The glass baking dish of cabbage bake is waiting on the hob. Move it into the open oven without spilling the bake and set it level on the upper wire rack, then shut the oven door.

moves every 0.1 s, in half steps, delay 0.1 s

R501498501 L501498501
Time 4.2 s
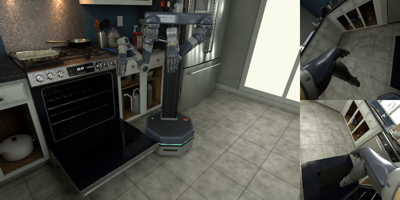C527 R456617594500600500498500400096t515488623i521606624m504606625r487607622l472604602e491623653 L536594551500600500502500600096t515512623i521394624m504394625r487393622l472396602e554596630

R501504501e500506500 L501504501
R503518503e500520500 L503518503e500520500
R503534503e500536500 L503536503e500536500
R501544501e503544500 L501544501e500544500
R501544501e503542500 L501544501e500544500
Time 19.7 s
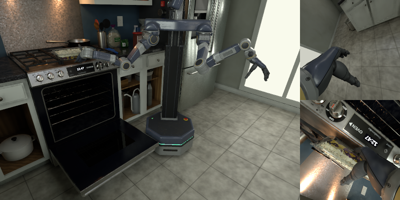C527 R362589634443466575480594527096t515491624i522618618m504620623r486618617l466617593e453608624 L680606546499600500405500530096t515512623i521394624m504394625r487393622l472396602e598598580

Ri501505497
Rt499503500i499494503m500492502r501493503l502497503
Rt498509501i498487507m500485504r501486505l504496504
Rt497521503i499487506m500485503r500486505l503496504
Rt498528503i500486505m500485502r499486504l503494505
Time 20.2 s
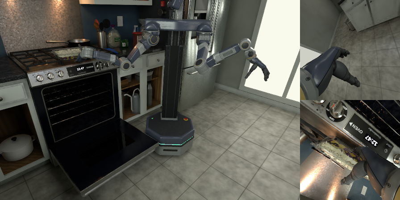C527 R362589634443466575479594527096t514495624i522617619m504612625r487611620l468615595e453608624 L680606546499600500405500530096t515512623i521394624m504394625r487393622l472396602e598598580

Rt500528502i499493503m500494500r499485503l502493505
Rt502527499i499488503m500485501r499485503l502493505
Rt503521497i500486503m500485501r499485502l502495503
Rt504523495i500486503l501497502
Rt506530491i501486503m500485501r499485502
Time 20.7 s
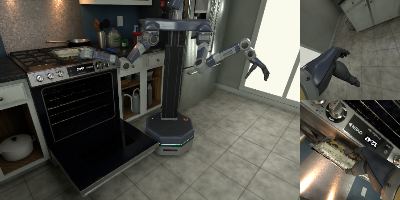C527 R362590634443467575481595527058t514531626i522604624m503604626r486603623l472604602e453608624 L680606546500600500405500530096t515512623i521394624m504394625r487393622l472396602e598598580

Rt505529491
Rt504527490i501485503
Rt503526490l500497502
Rt502526490l501495503
hold
R503488503
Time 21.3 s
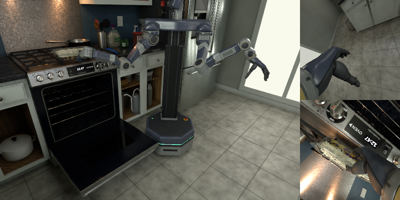C527 R362589634442469575483595526048t517542624i522605624m503605626r486603623l472605602e453608623 L680606546500600500405500530096t515512623i521394624m504394625r487393622l472396602e598598580

R503484503504500510500t501512495l500498501
R504478502505500512500t500513495l500497502
R504470502506500513500t500517494l500495503
R506460503509500516500t500523491l500494503
R507452505511500517500t501526489l501493504
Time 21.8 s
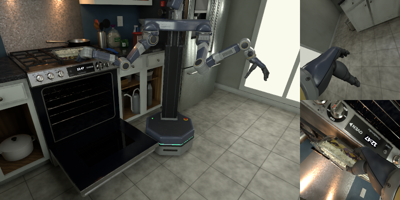C527 R362589634442468575483595528050t516542623i522607623m503607625r486605622l472605602e452608623 L680606546500600500405500530096t515512623i521394624m504394625r487393622l472396602e598598580

R507450505511500517500t501526489
R508452506511500517500
R505450509512500519500
hold
Rt498509496l501499500
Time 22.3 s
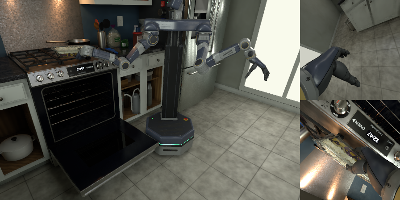C527 R362583634443464573479593530050t518545623i521610622m503610625r485607622l471604602e452607624 L680606546500600500405500530096t515512623i521394624m504394625r487393622l472396602e598598580

Rt497509496l502499500
Rt496511495l503499500
Rt497514494l503496502
R507472507511502517500t500518492
Rt504521491l500496503
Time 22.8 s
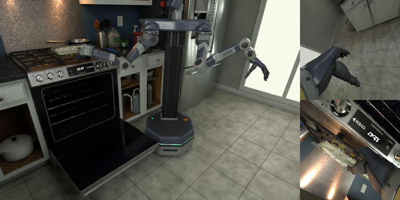C527 R362583633443463573479593530051t514544622i522610622m503610624r485608621l473604602e452607624 L680606546500600500405500530096t515512623i521394624m504394625r487393622l472396602e598598580

R505472509511500517500
hold
R507472505t502514494l500497502
R517470498511498512500t500517493
R530468489512494510500t500520491l500497502
